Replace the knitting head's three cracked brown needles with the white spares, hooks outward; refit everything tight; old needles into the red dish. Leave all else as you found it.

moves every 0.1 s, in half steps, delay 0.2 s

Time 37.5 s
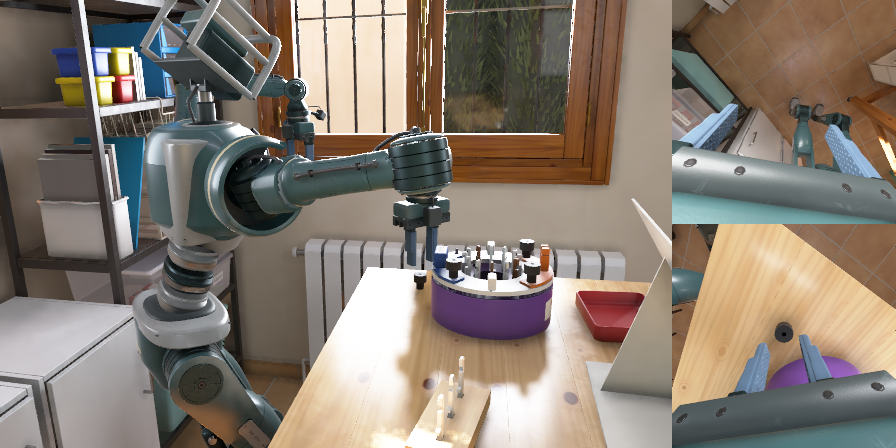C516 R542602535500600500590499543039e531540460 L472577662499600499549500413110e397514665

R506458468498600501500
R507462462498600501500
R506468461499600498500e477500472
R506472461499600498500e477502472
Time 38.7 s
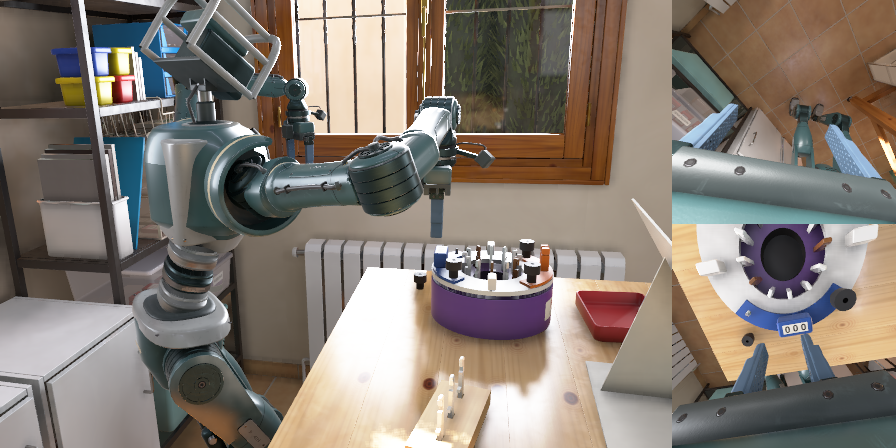C516 R546582512500600501481501402043e517543443 L472577662499600499549500413110e397514665

R508498457499600498500
R508500457498600501500
R507504458498600501500
R507510458499600498500
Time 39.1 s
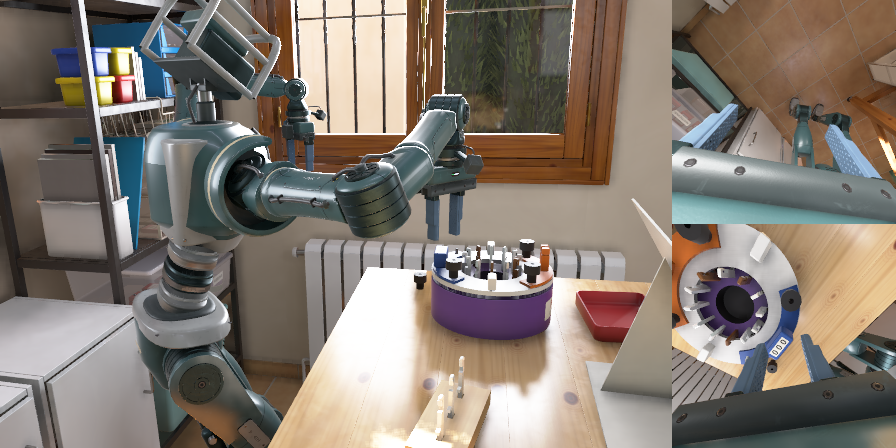C516 R548580501500600500413500451043e512549438 L472577662499600499549500413110e397514665

R506516461499586498500
R503520472498556501500
R502518485498528501500
R503510493
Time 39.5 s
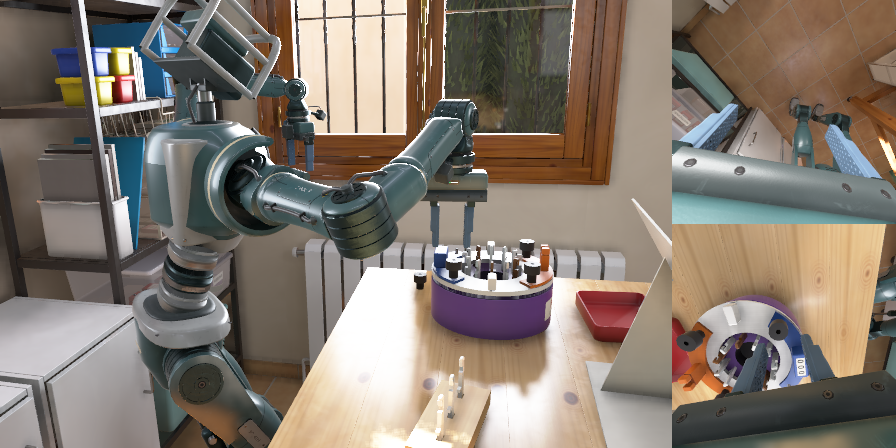C516 R549582492500600501401500514043e507554434 L472577662499600499549500413110e397514665

hold
hold
R501506502500500500493
R501514502
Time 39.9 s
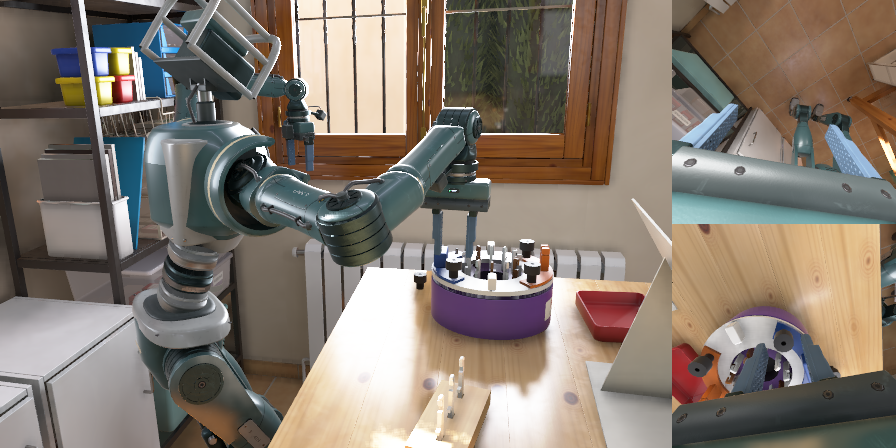C516 R550585489500600500405500533043e506556434 L472577662499600499549500413110e397514665

R501526502
R500534500
R500528500
R500518500
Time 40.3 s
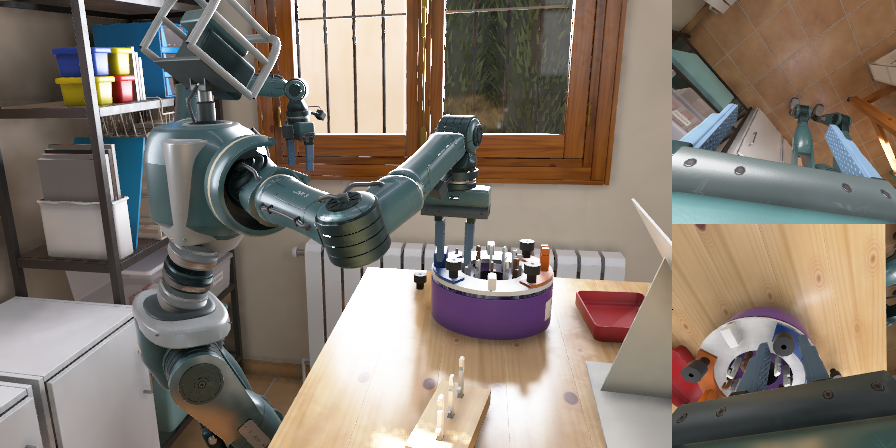C516 R550589490500600500406500533036e505557433 L472577662499600499549500413110e397514665

R500508500
hold
hold
R500500500500500500481
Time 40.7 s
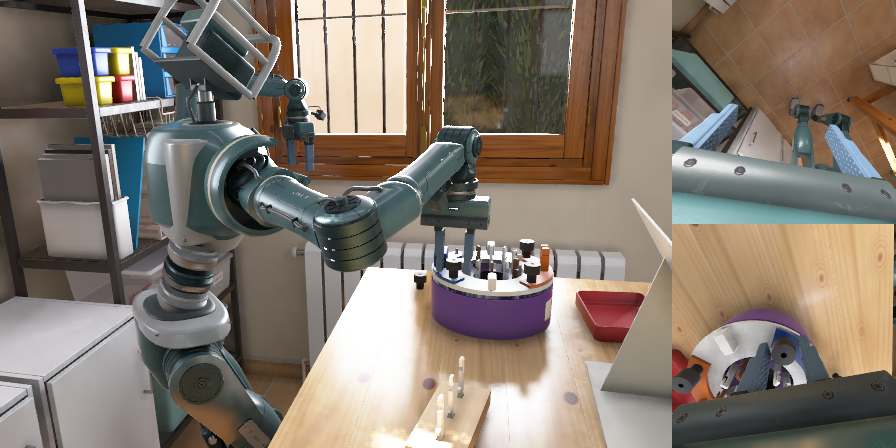C516 R550592490500600500405500533036e504558433 L472577662499600499549500413110e397514665

hold
hold
hold
R500500500500492500500
R500500500500454500500
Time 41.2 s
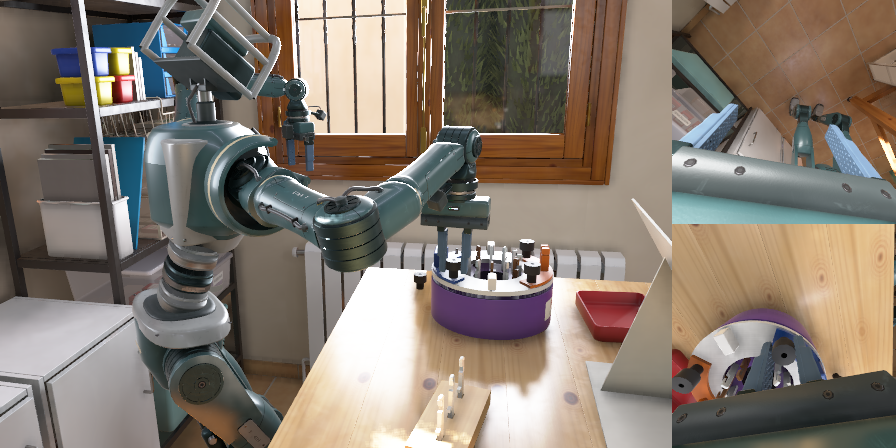C516 R550592490500600500405500533026e504558433 L472577662499600500549500413110e397514665

R500500500501414502500
R500500500501394502500
R500500500502390503500
R498500501502390503500
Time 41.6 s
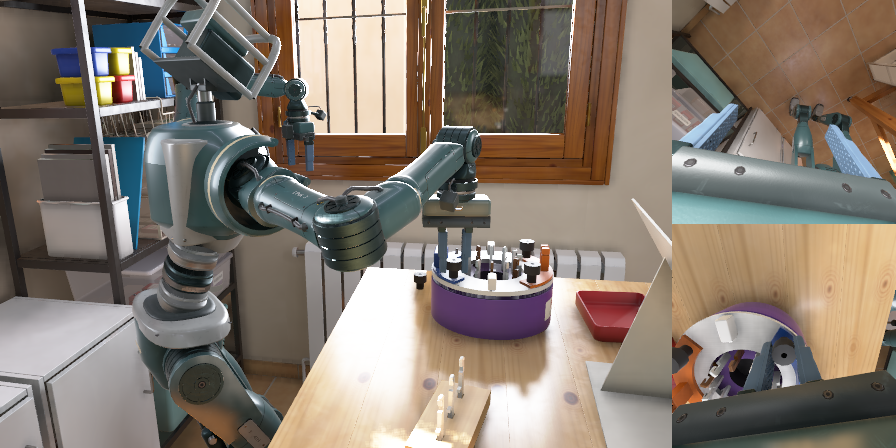C516 R550592490500600500400500500026e504557433 L472577662499600499549500413110e397514665

R498500501502390503500
R498500501502390503500
R498500501502392503500
R500500500501392502500
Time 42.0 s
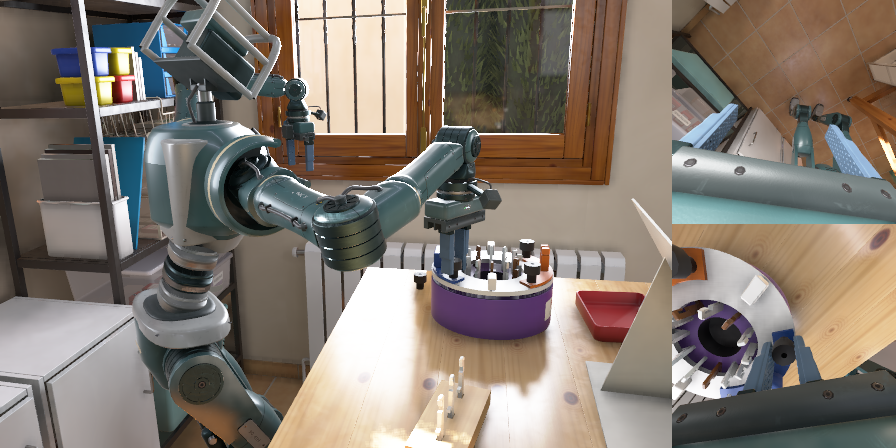C516 R550592490501600500426500433026e504557433 L472577662499600500549500413110e397514665

R500500500501392502500e501504502
R500500500501392502500
R500500500501392502500
R500500500501392502500
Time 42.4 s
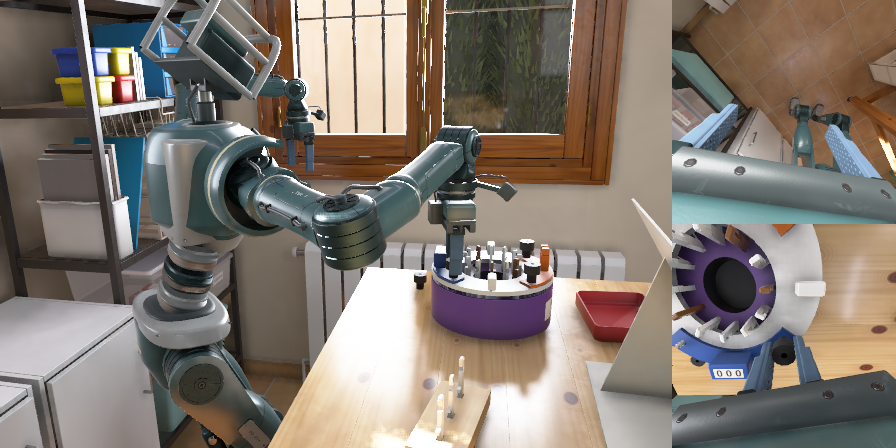C516 R550592490501600500509500400026e504557433 L472577662499600499549500413110e397514665

R499500498502392503500
R499500498500392504500
R499500498499392503500
R500500500501390502500
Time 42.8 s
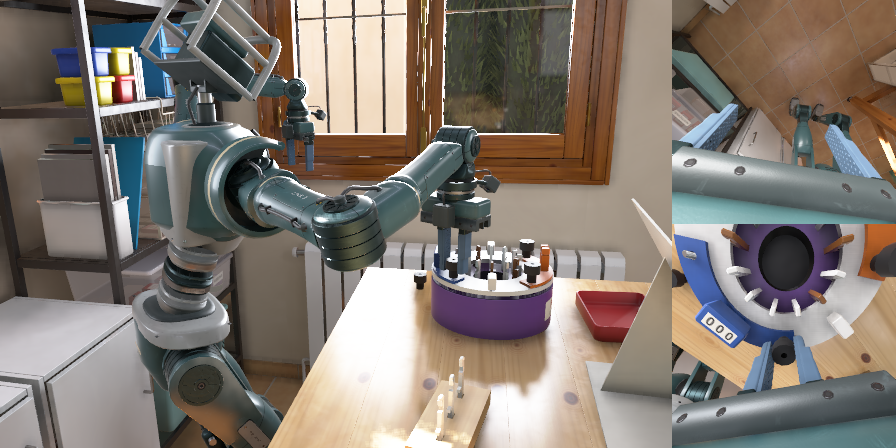C516 R550592490501600500579499439026e504557433 L472577663500600499549500413110e397515664

R500500500500392504500
R500500500500392504500
R500500500500392504500e503506501 Le501500502
R499500498500392504500
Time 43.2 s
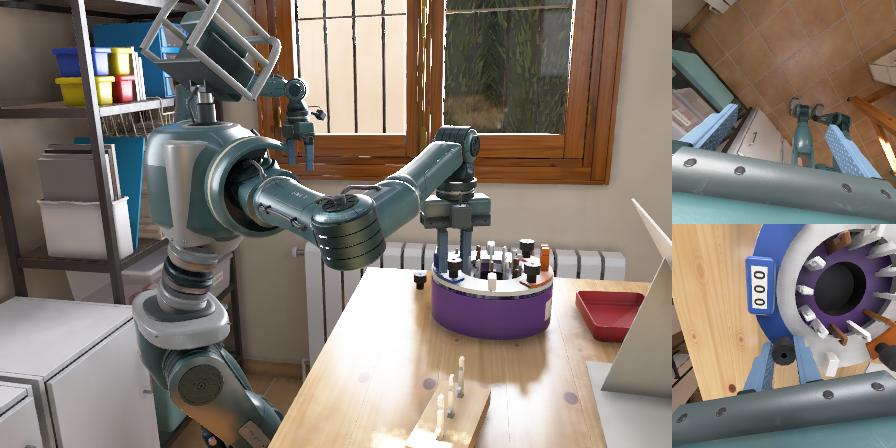C516 R550592490501600500599499517026e504557433 L472577662500600499549500413110e397515664

R500500500500384504500
R500500500499388503500
R500500500499392503500
R500500500499392503500
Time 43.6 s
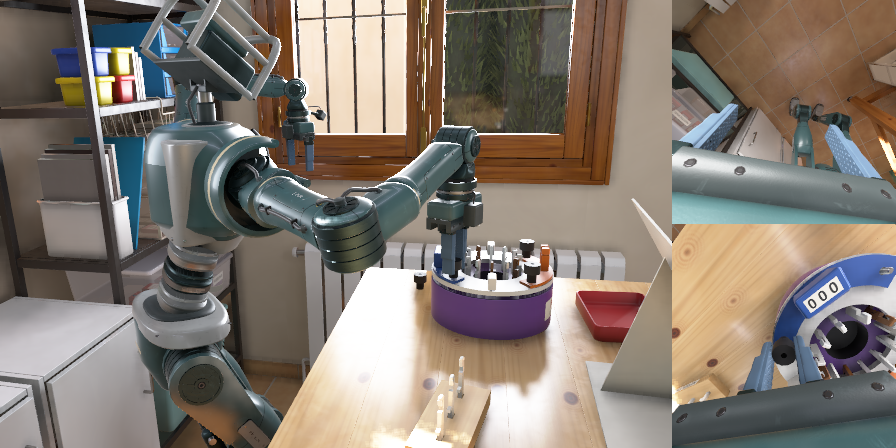C516 R550592490501600500554499584026e504558433 L472577662499600499549500413110e397515665

R500500500499392503500
R500500500501392502500
R500500500501398502500
R500500500501436502500
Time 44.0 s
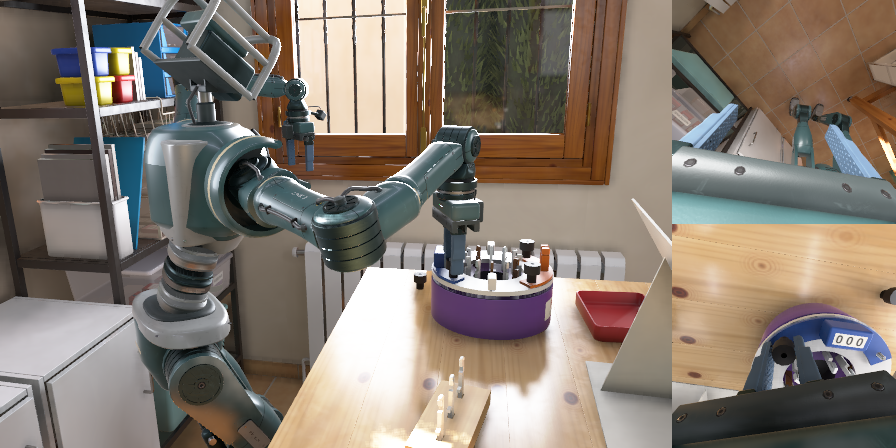C516 R550592490501600500486500599026e504557433 L472577662499600499549500413110e397515665

hold
hold
hold
R500500500501546502510
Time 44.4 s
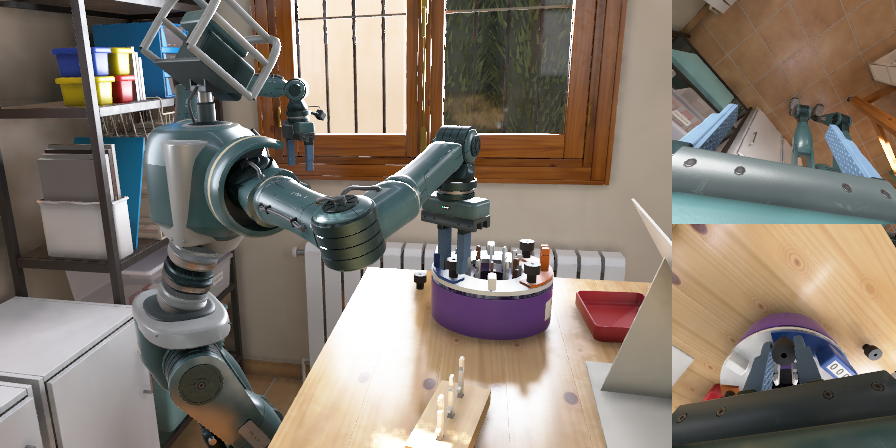C516 R550592490501600500433501574026e504557433 L472577662499600499549500413110e397515665

R500500500500592500507
R500500500500608500500
R500500500500608500500
R500500500500608500500
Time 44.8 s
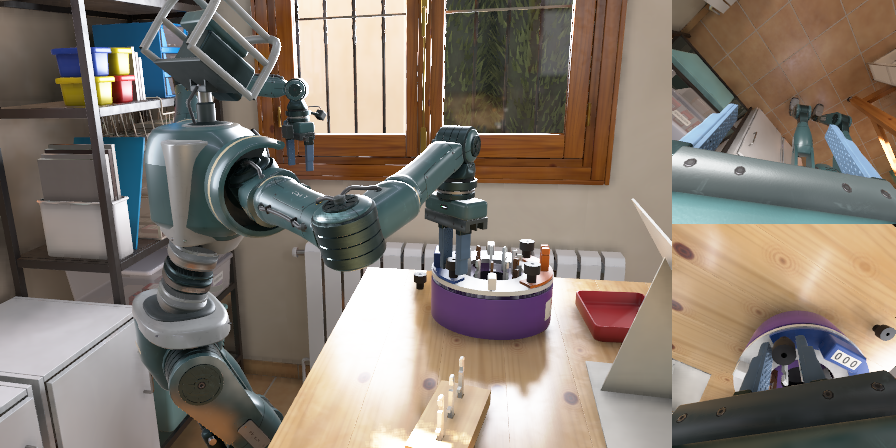C516 R550592490501600500462500592033e504557433 L472577662499600499549500413110e397515665

R500500500500608500500
R500500500499608498500
R500500500499608498500
R500500500499608498500
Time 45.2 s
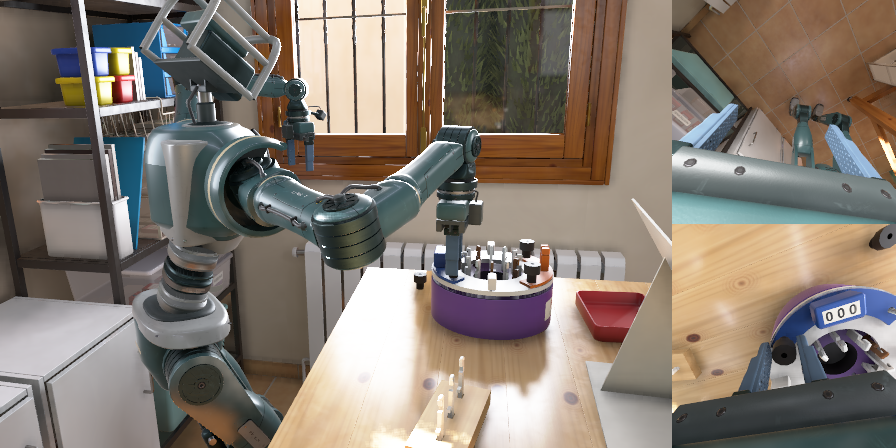C516 R550592490500600500542500591033e504557433 L472577662499600499549500413110e397515665

R500500500500608500500
R500500500499608498500
R500500500499610498500
R500500500499610498500
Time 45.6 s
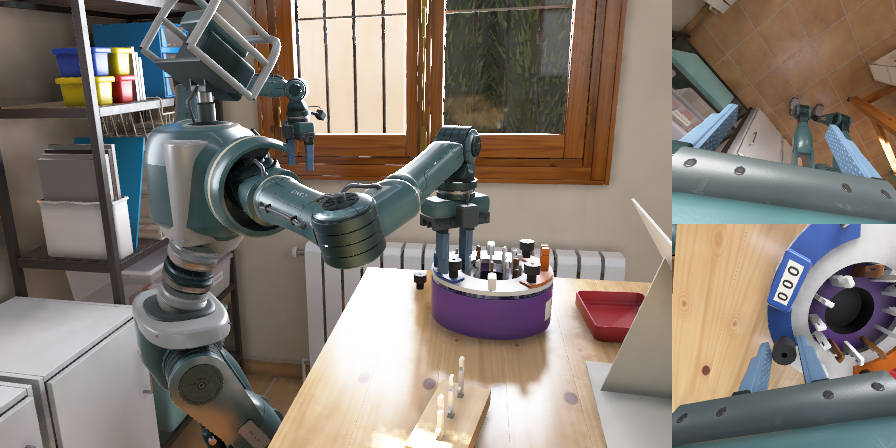C516 R550592490500600500595500531033e504556433 L472577662499600499549500413110e397515665

R500500500500608500500e503506501
R500500500499608498500
R500498500499608498500
R500500500499608498500
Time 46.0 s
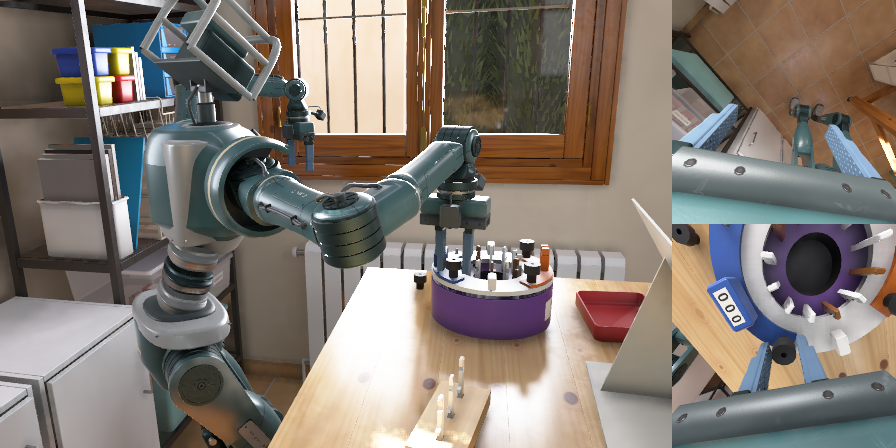C516 R550592490500600500587500451033e504557433 L472577662499600499549500413110e397515665

R500500500499608498500
R500500500500608500500
R500500500500608500500
R500500500497608499500
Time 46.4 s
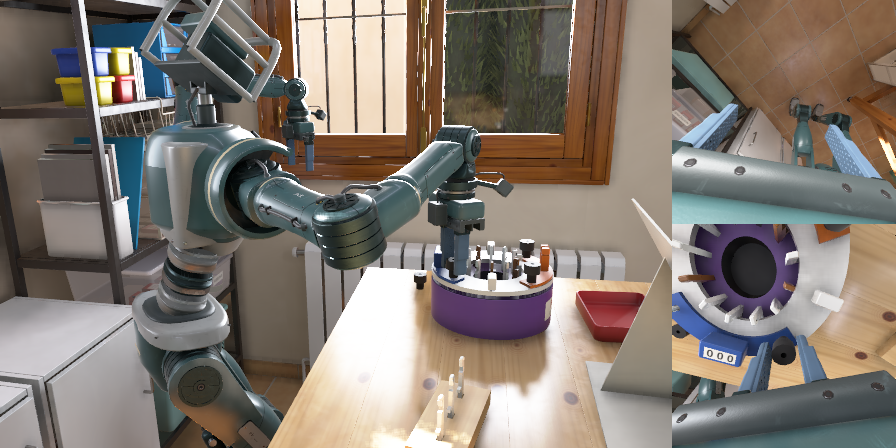C516 R550592490500600500523500403033e504557433 L472577662500600500549500413110e397515664

R498500501497610499500
R500500500499608498500
R500500500499608498500
R500500500499608498500
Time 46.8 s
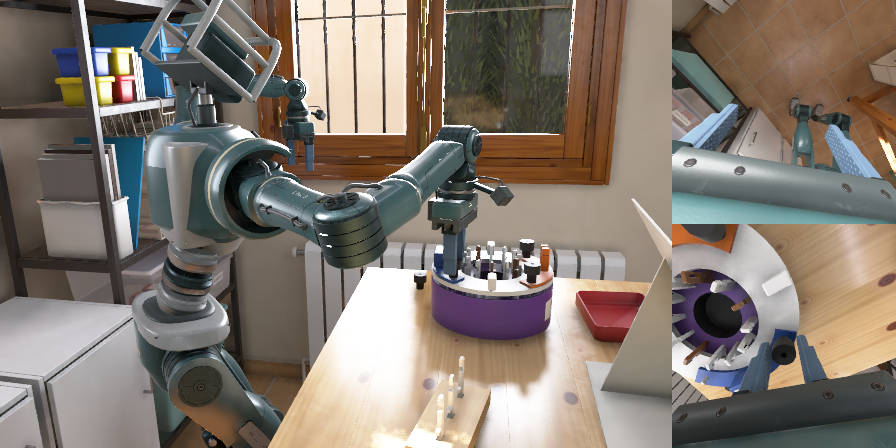C516 R550592490500600500453500412033e504557433 L472577662499600500549500413110e397515664

R500500500500608500500
R500500500500608500500
R500500500499594498488
R500500500500518500500
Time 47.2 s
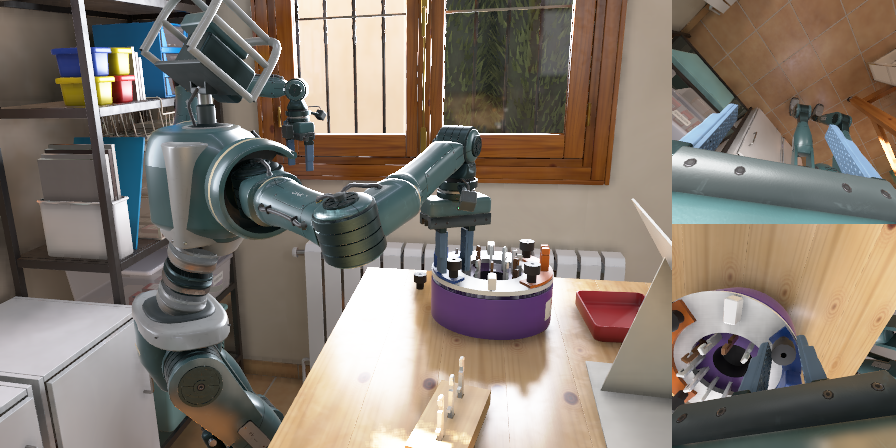C516 R550592490500600500403500474033e504556433 L472577662499600499549500413110e397515664

R500500500501436502500
R500500500501398502500
R500500500501390502500
R500500500501390502492e502498499
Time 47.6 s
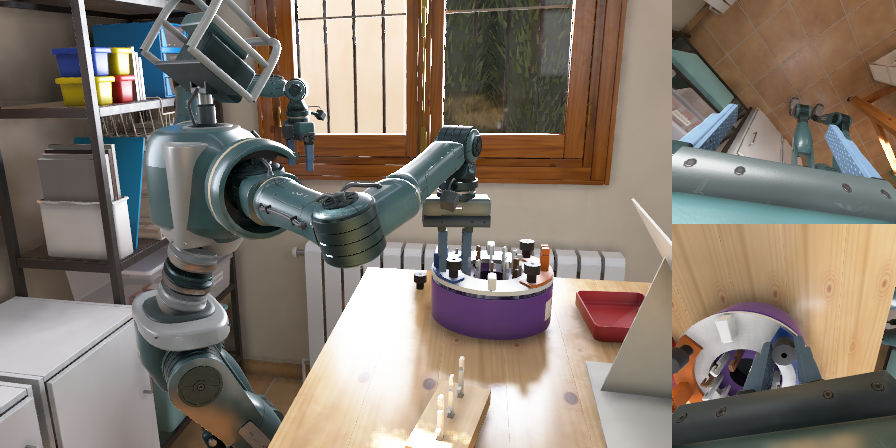C516 R550592490500600500400500500026e504556433 L472577662499600499549500413110e397515664

R498500501502392503500e502498499
R498500501500392504500e504508502 Le501500502
R498500501500392504500
R500500500499382503500
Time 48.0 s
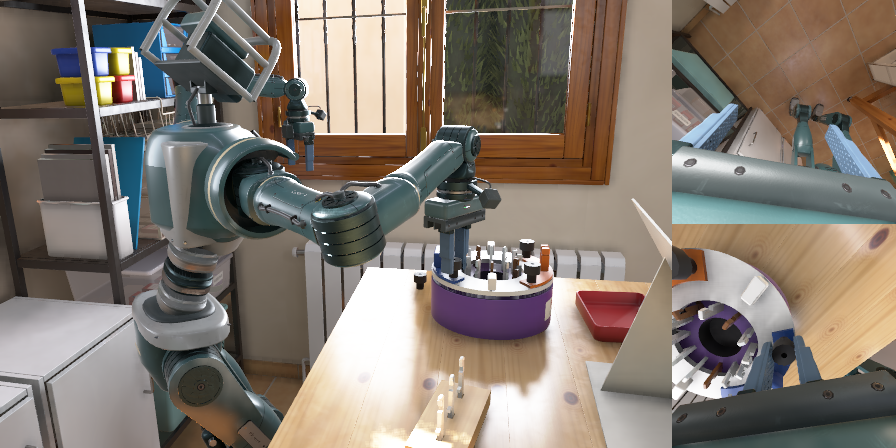C516 R550592490501600500433501426026e504556432 L472577662499600500549500413110e397515664

R499500498499386503500
R499500498499390503500
R499500498499392503500
R500500500499392503500
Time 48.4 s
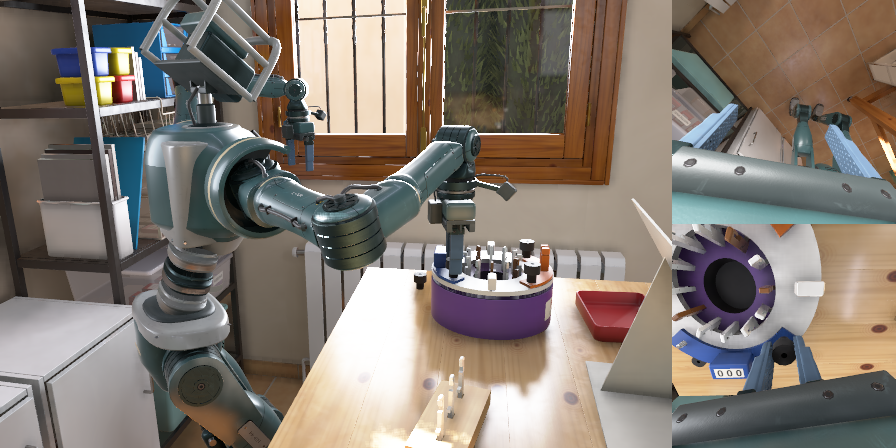C516 R550592490501600500509500400026e504557433 L472577662499600499549500413110e397515665

R500500500499392503500
R500500500499392503500
R499500498499392503500
R499500498501390502500
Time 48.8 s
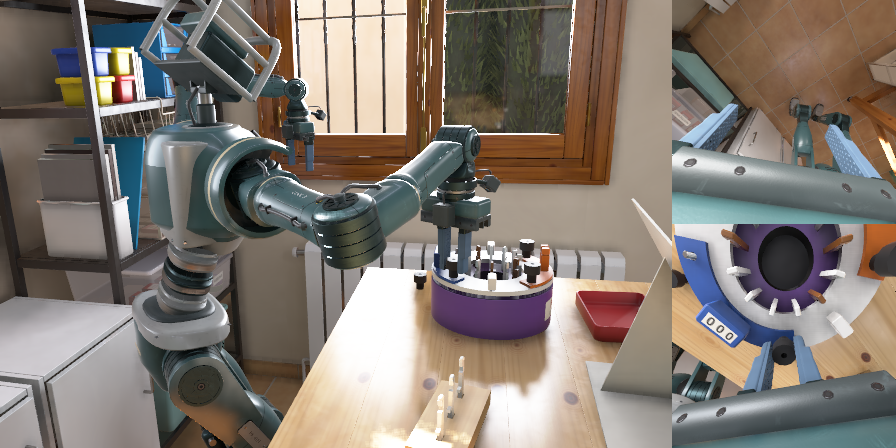C516 R550592490501600500579499439026e504557433 L472577662499600499549500413110e397515665

R500500500502390503500
R500500500500392504500
R500500500500392504500
R500500500500392504500
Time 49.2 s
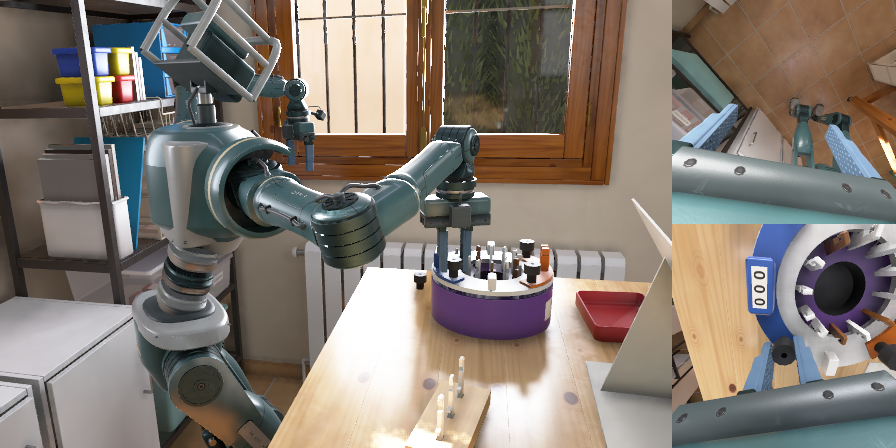C516 R550592490501600500600499507026e504556432 L472577663499600499549500413110e397515665

R499500498500392504500e500500500
R500500500499392503500
R500500500499392503500e504506502 Le501500502
R500500500499390503500
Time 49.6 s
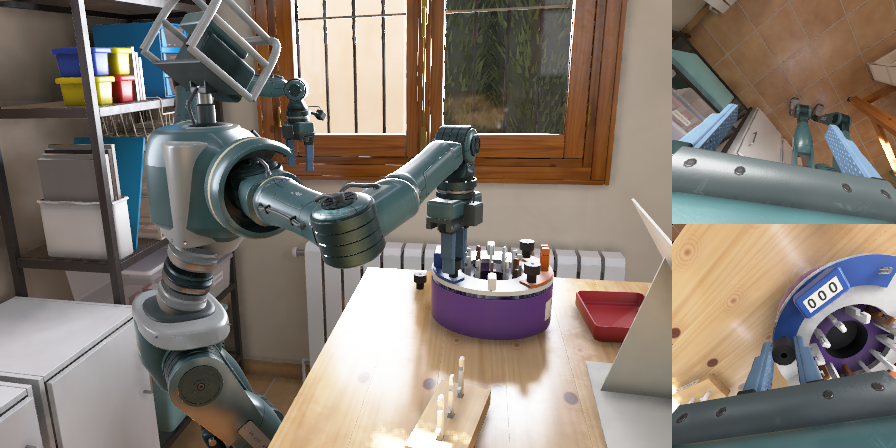C516 R550592490501600501555499584026e504556432 L472577662499600499549500413110e397515665

R500500500499384503500
R500500500499388503500
R500500500499400503500
R500500500499438503500
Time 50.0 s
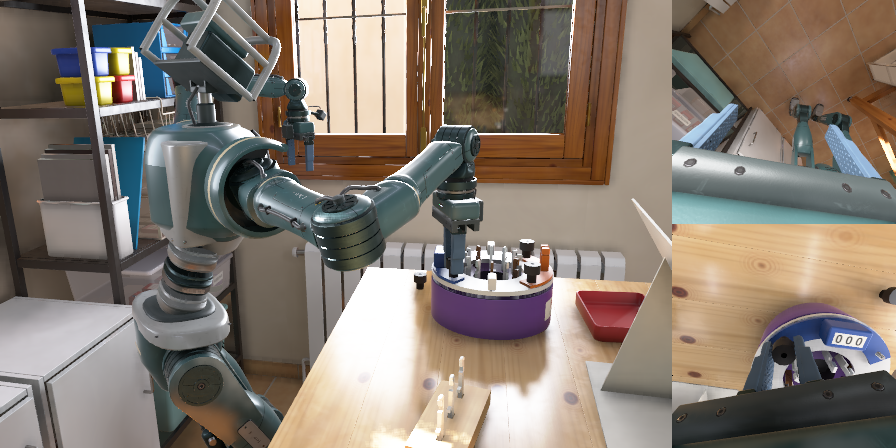C516 R550592490501600501475500597026e504557432 L472577662499600499549500413110e397515665

R500500500499478503500
hold
hold
R500500500500546500510
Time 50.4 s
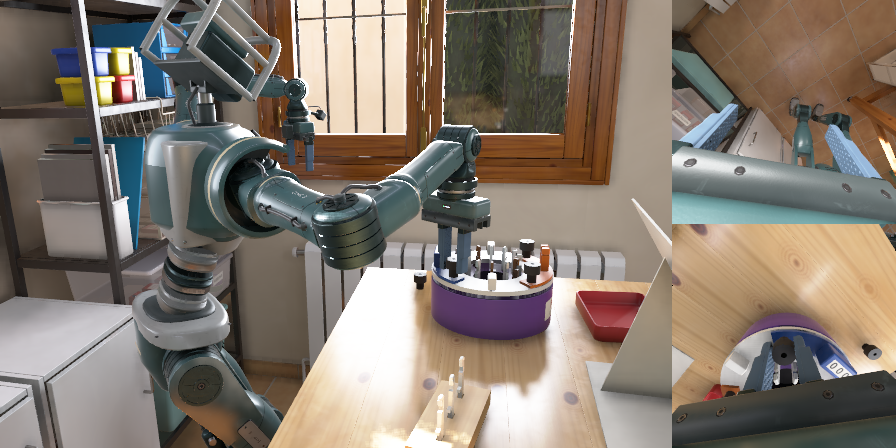C516 R550592490500600500433500574026e504557433 L472577662499600499549500413110e397515665

R500500500500592500507
R500500500499608498500
R500500500499608498500
R500500500499608498500
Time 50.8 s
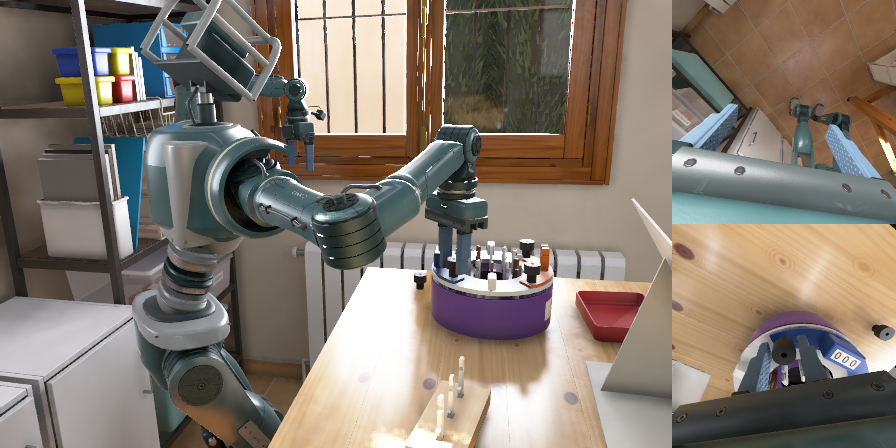C516 R550592490500600500452500588034e504557433 L472577662499600499549500413110e397515665

R500500500500608500500
R500500500500608500500
R500500500499608498500
R500500500499608498500
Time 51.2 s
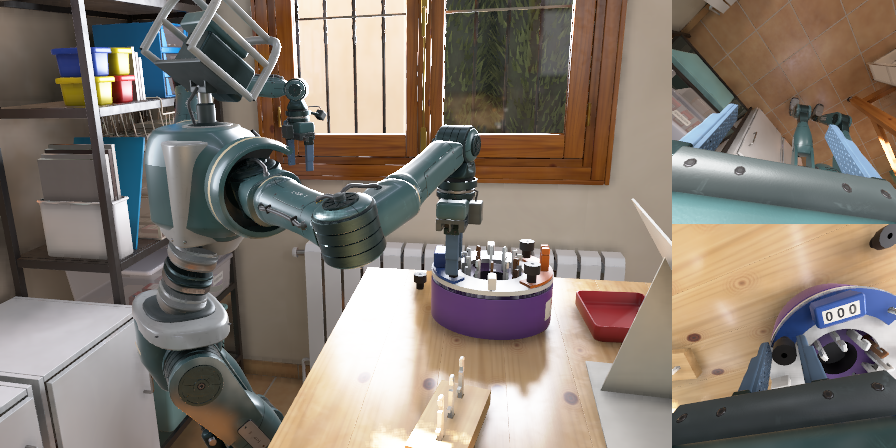C516 R550592490500600500542500591033e504556433 L472577662499600499549500413110e397515665

R500500500499608498500
R500500500499608498500
R500500500499608498500
R500500500499608498500
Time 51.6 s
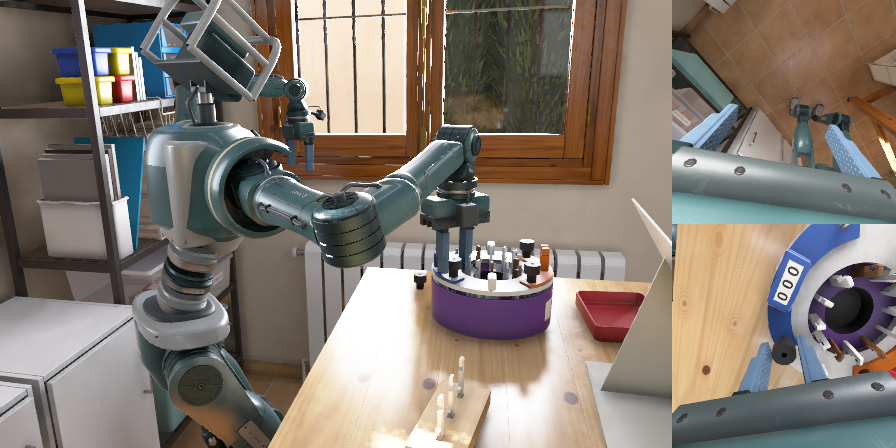C516 R550592490500600500595500531033e504556433 L472577662499600499549500413110e397515665

R500500500499610498500
R500500500499610498500
R500500500499608498500
R500500500499608498500
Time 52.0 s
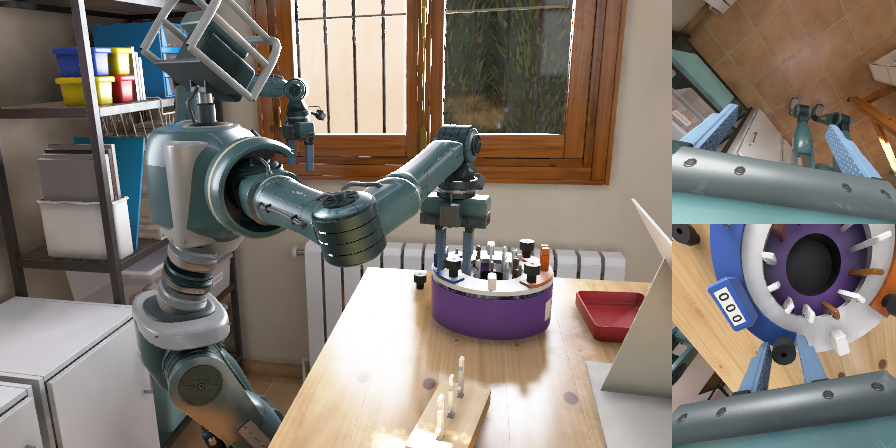C516 R550592490500600500587500451033e504556433 L472577662499600499549500413110e397515665

R500500500499608498500e503508501 Le498500501
R500500500499608498500
R500498500499618498500
R500500500500612500500
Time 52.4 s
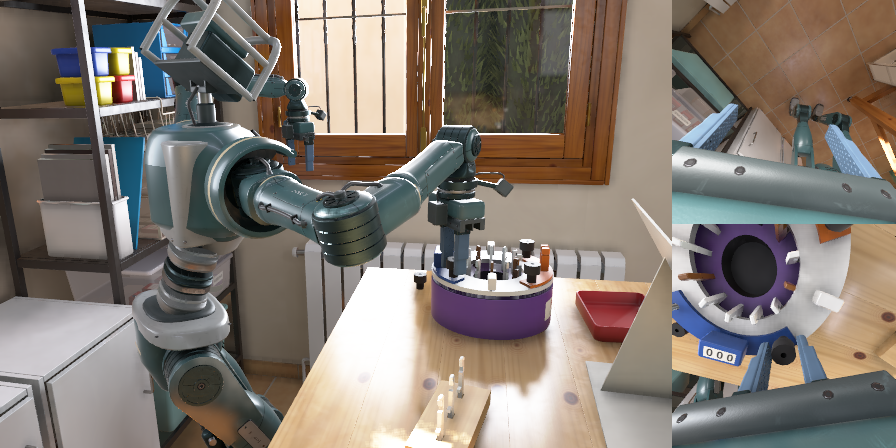C516 R550592490500600499527499404033e504556433 L472577662500600499549500413110e397515665

R500502500499608498500
R500500500499608498500
R498500501499608498500
R500500500499608498500
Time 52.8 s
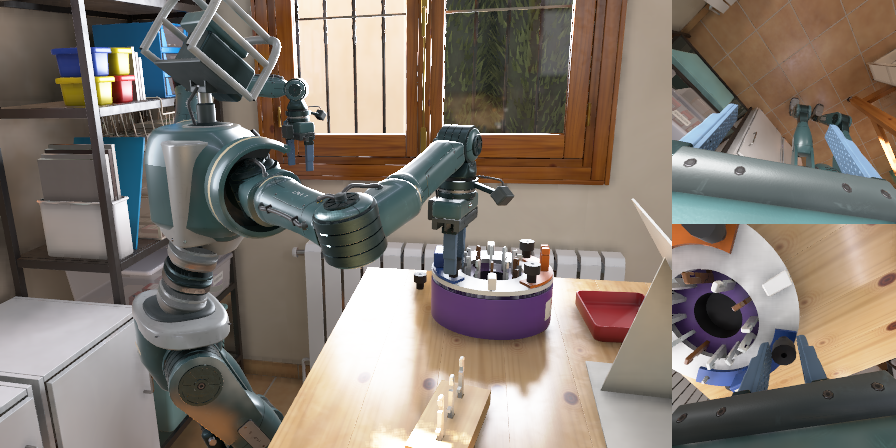C516 R550592490500600500444500417033e504557433 L472577662499600499549500413110e397515665

R500500500500608500500
R500500500500610500500
R500500500499594498488
R500500500500516500500
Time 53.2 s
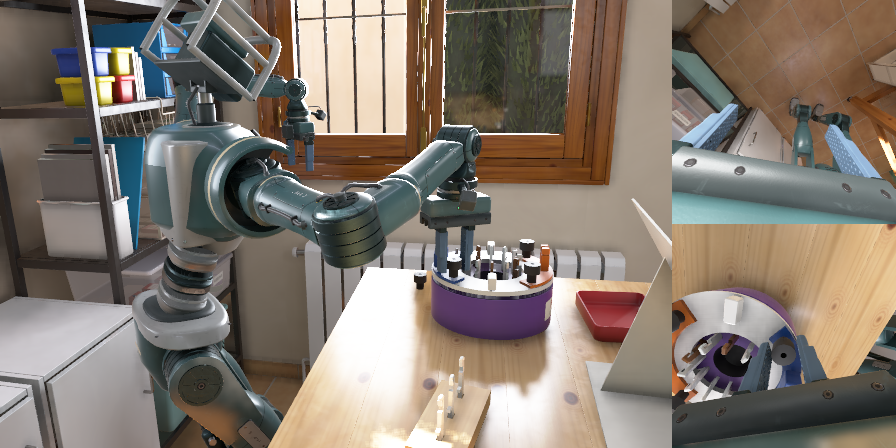C516 R550592490500600500401500484033e504556433 L472577662499600499549500413110e397515665

R500500500501434502500
R500500500501398502500
R500500500501392502500
R500500500499392503493
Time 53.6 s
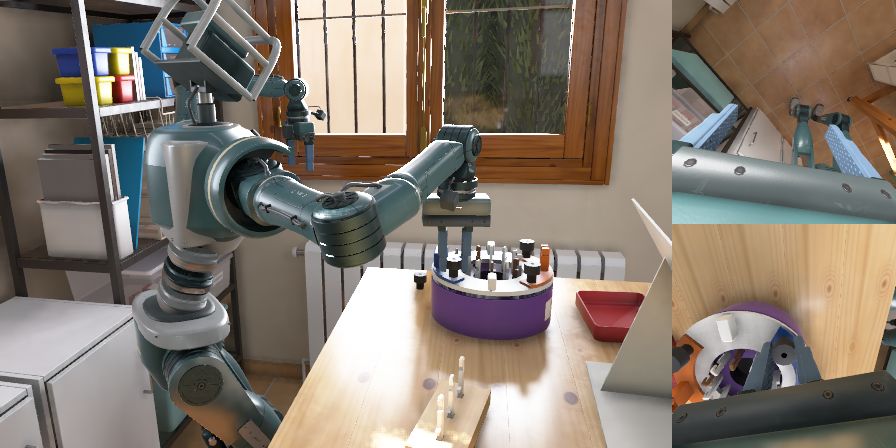C516 R550592490500600500400500499026e504556433 L472577662499600499549500413110e397515665

R498500501499392503504
R498500501500392504500
R498500501500390504500
R499500498499390503500
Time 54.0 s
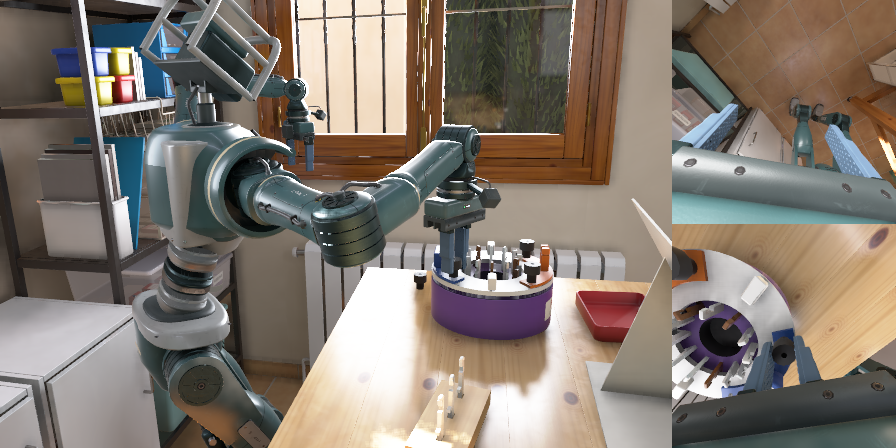C516 R550592490501600500432501426025e504556432 L472577662499600500549500413110e397515665

R499500498499392503500e503504501
R499500498499392503500
R500500500499392503500
R500500500499392503500
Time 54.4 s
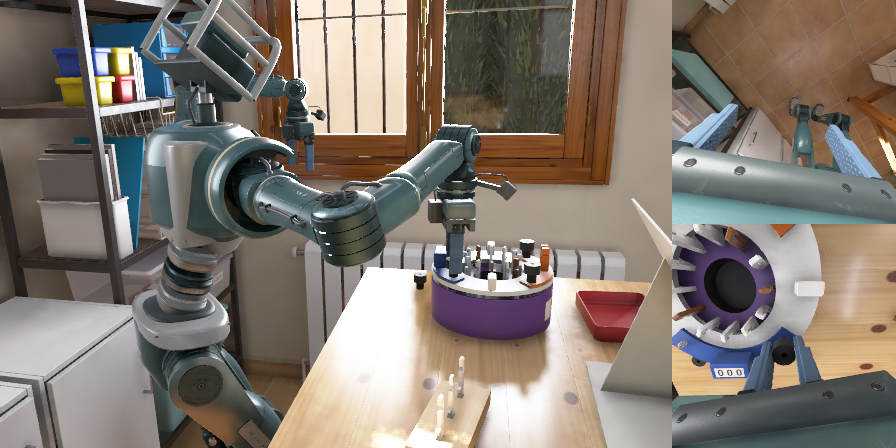C516 R550592490501600500508500400025e504556433 L472577663499600499549500413110e397516665

R500500500501392502500
R499500498501390502500
R499500498501390502500
R499500498500392504500
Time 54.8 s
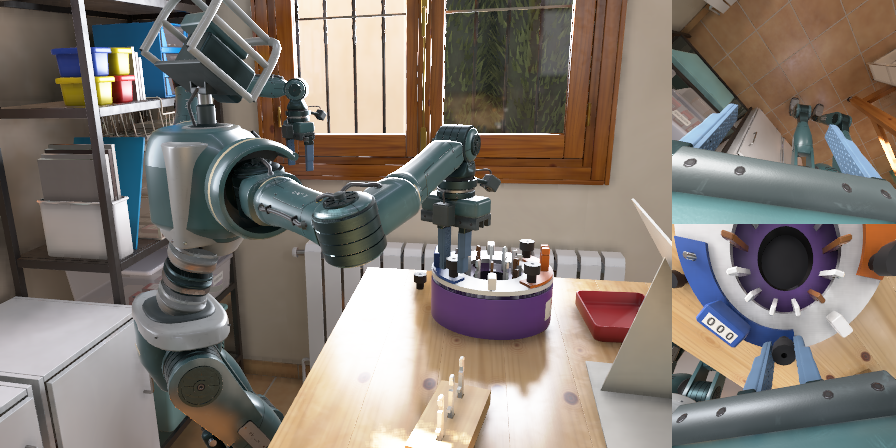C516 R550592490501600500579499438025e504556433 L472577662499600499549500413110e397516665

R500500500500392504500
R500500500499392503500
R500500500501392502500
R500500500500392504500e503508501 Le501500502
